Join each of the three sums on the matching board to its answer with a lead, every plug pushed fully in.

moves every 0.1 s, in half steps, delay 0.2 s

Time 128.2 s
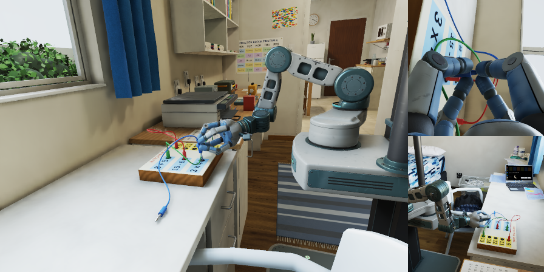C518 R492572450409516463463430561012t500481657i513500654m500512654r481500657e572504485

R476500505
R487498502500500500500
R506496497
R521496495
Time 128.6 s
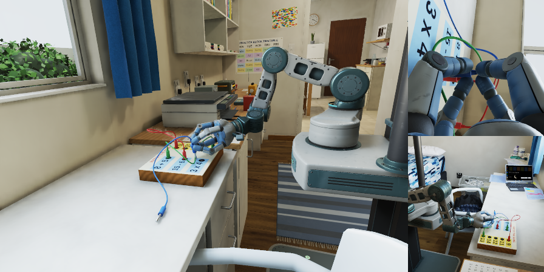C518 R487572451409516462463430561012t500481657i513500654m500512654r481500657e569504485

R525496493
R521496495
R511498497
hold
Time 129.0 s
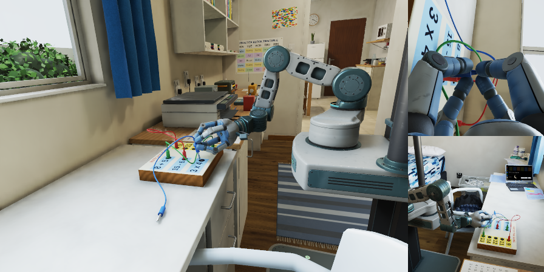C518 R491571450409516463463430561012t500481657i513500654m500512654r481500657e571504485

R500500500
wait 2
R501506501
R503510503
R503512503
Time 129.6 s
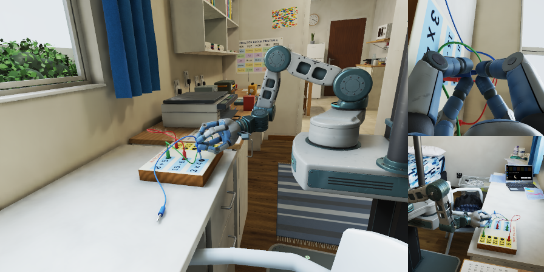C518 R492571450409516463463430561012t500481657i513500654m500512654r481500657e571504485

R503514500
R503512500
R501508501
R500504500
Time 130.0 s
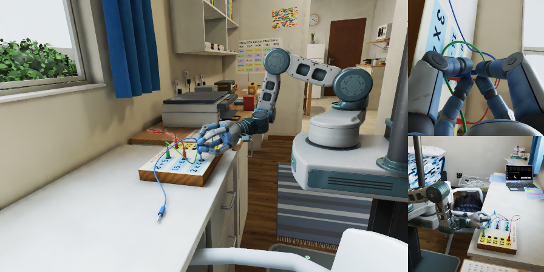C518 R493574450409516463463430561012t500481657i513500654m500512654r481500657e571507485

hold
R499502499t500501499i503500501m500503501r503500498
Rt500495500i510500503m500511503r496500500
R499502499t500491501i514500504m500515504r491500501
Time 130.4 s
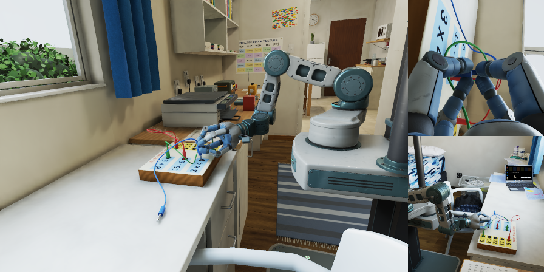C518 R493574451409516463463430561012t500481657i513500654m500512654r481500657e571507486

Rt500491501i512500503m500513503r491500501
R499500499503500494500r493500501
R497498500506500484500t500498500r497500500
R499500499513500468500m500501500
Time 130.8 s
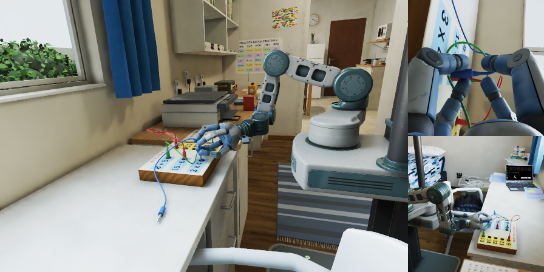C518 R493575450409516462463430561033t500473658i525500657m500525657r474500657e571507485

R498500496516498455500
R497500497521500447500e519362437
R494500500524502441500
R493500502527502438500
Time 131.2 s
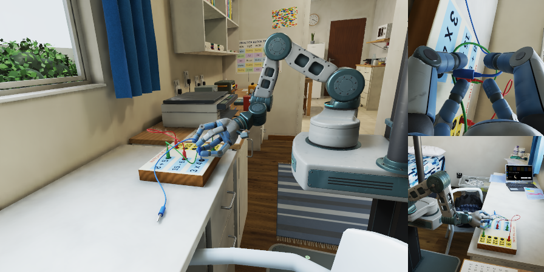C518 R492575450415537463448435555038t500471658i528500658m500528658r471500657e570489481

R492500503527502438500
R492500500525504442500
R493500499523504448500
R494500497518502462500
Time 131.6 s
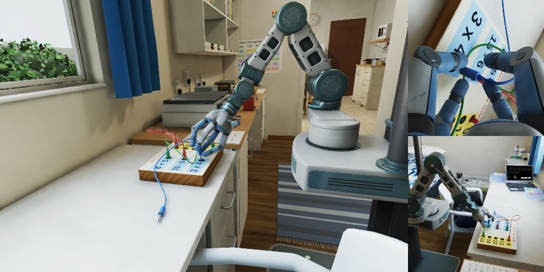C518 R492577450439575473423453544038t500471658i528500658m500528658r471500657e574471469

R496500499512500475500
hold
R499500499501500496500
hold
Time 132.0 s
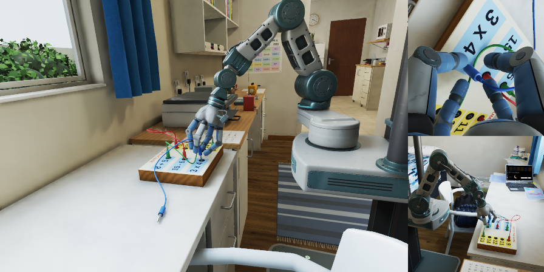C518 R491577450462591485413471541038t500471658i528500658m500528658r471500657e569469466

hold
R501498501t500506500i493500500m500493500r506500500
R504498501t500512500i487500500m500487500r512500500
R504500501500500503500t500512500i487500500m500487500r512500500
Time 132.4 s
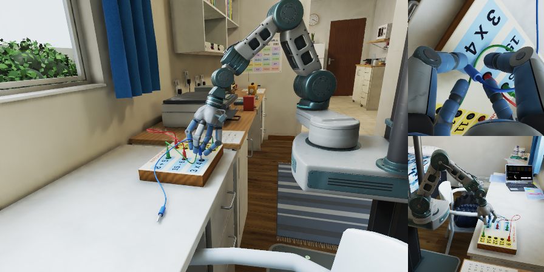C518 R491577450464592485413473541038t500471658i528500658m500528658r471500657e568469465

Rt500506500i493500500m500494500r510500500
R500500500500500500500t500505500i496500499m500496499
Rt500503498i494500497m500494497r504500498
Rt500508495i486500492m500486492r511500493
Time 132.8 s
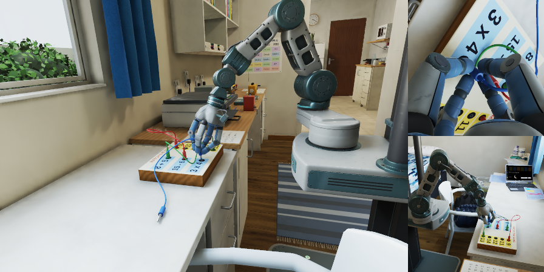C518 R492577450463592485413472541014t500483658i516500658m500517658r484500658e569469466

R500500500499500501500t500511493i480500489m500481489r516500490
R506502503495500512500t500512494i481500489m500481489r517500490
R512504505491500522500t500513493i479500488m500479488r519500489
R512508505492500517500t500513493i478500487m500478487r520500488
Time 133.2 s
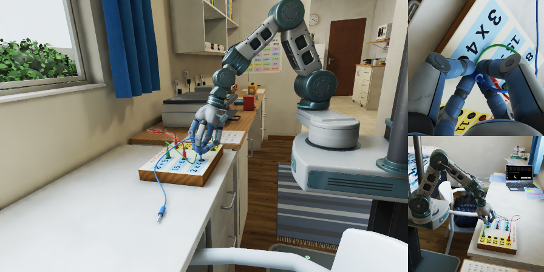C518 R492577450461591484414470541010t500485656i514500657m500514657r485500656e570469466

R503514503t500514493m500478487
R500520500t500514492i478500486r521500487
R500522500t500515492i476500486m500477486r522500487e490512499
R500524500
